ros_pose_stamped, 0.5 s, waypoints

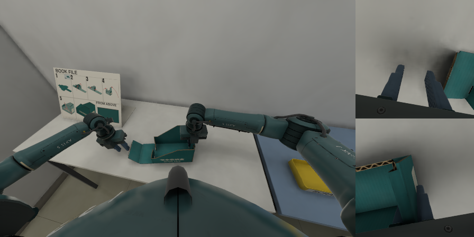R 425 -66 79, 5 0 -100, 4 -100 0, 8. L 421 280 38, 2 -18 -98, 4 -98 19, 36. Base. Head 0 46. Camera 107 0 578, 70 0 -71, 0 -100 0
right_pose: {position: {x: 0.4246, y: -0.0659, z: 0.0792}, orientation: {x: 0.999, y: 0.020, z: 0.026, w: 0.001}}
right_gripper: {position: 0.0083}
left_pose: {position: {x: 0.4208, y: 0.2802, z: 0.0378}, orientation: {x: 0.995, y: 0.019, z: 0.006, w: 0.093}}
left_gripper: {position: 0.0362}
base: {forward: 0.0000, left: 0.0000, turn_left: 0.000}
head: {pan: 0.002, tilt: 0.798}

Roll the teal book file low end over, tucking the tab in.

right_pose: {position: {x: 0.4238, y: -0.0672, z: 0.0648}, orientation: {x: 1.000, y: 0.018, z: 0.005, w: 0.009}}
right_gripper: {position: 0.0060}
left_pose: {position: {x: 0.4378, y: 0.2335, z: 0.0193}, orientation: {x: 0.998, y: 0.019, z: 0.007, w: 0.066}}
